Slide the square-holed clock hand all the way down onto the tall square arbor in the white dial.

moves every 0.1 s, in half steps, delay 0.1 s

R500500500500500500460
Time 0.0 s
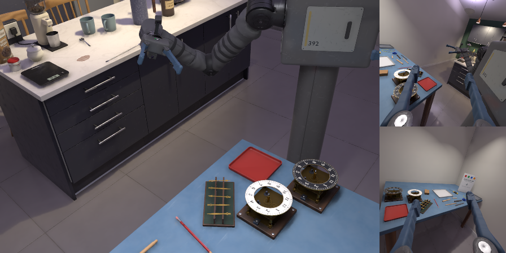C537 R466641523521507403412458478124e510689615 L630633492401507510510490599124e714697529

R507508485507500498460
R516522461516502496460
R527540431530504492500
R534556408538506491476
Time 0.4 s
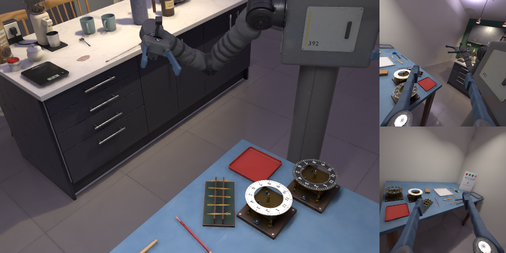C537 R468643520521511403411460476092e510689615 L630633492401507510510490599124e714697529

R540562395545508489500
R544566388547510489500e444468477
R545568386549512490500e435462466
R545568386549514490500
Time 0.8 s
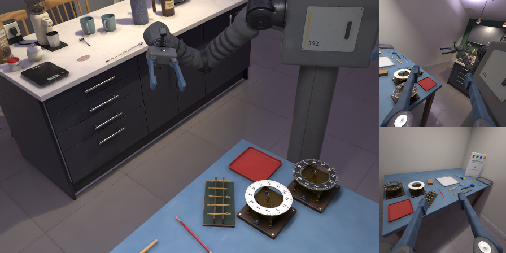C537 R474653503519533408408472471082e504685614 L630633492401507510510490599124e714697529

R545568386549516490500
R545566386548516492500
R545566386547518491500
R544566388546518493500e410414397
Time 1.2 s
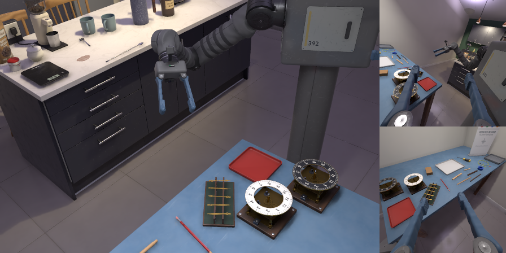C537 R481663484515556418405486473082e491677605 L630633492401507510510490599124e714697529

R541564393546520493500e420412386
R537560400544520494500e435418378
R532556407541520496500e453432371
R529554413536520498500e479462362
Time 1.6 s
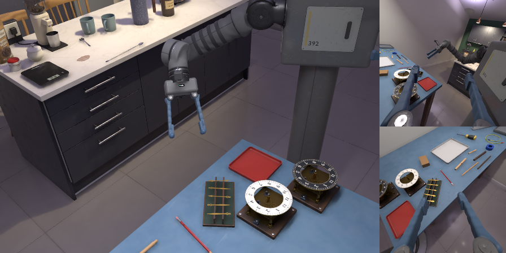C537 R488674467510574434402496480082e477663588 L630633492401507510510490599124e714697529

R529552413536518498500e503484353
R535554406538520499500e520492339
R542558398540520500500e527476328
R548564397539522501500e532458334
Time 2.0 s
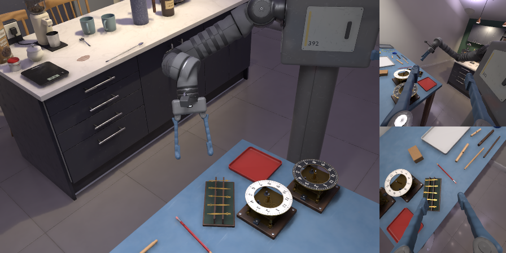C537 R493683453506586450400501490082e476659565 L630633492401507510510490599124e714697529

R550570404539522501500e538450348
R552580420532518504500e541456372
R556592433524514503500e542470398
R555594450516510503500e537480428
